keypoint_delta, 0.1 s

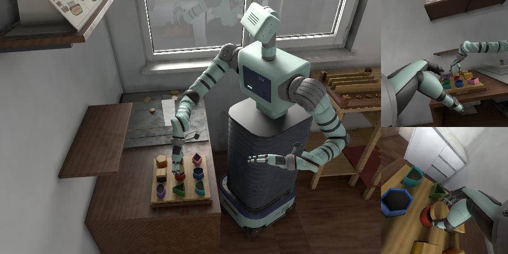R -104 913 829, 0 100 0, -29 0 -96, 41, tips 13 12 104, 21 66 105, 6 67 105. L 240 842 791, -62 62 49, 78 53 32, 81, tips 13 10 103, 18 -89 104, 3 -90 105. Base. Camera 1005, -4 63 78, 100 6 0

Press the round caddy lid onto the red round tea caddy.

R500505501495499485503499514t503532491i498484497m499483495 L500500500 B500500500
